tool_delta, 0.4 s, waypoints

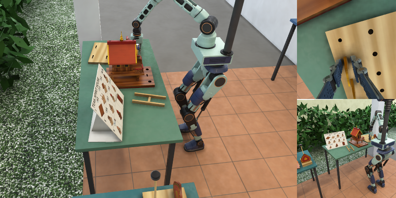R -56 1117 1941, 0 100 0, -100 0 1, 26. Base. Camera 1903, 2 63 78, 100 -4 0

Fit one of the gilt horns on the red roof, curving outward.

R500500501501500500474 B500500500
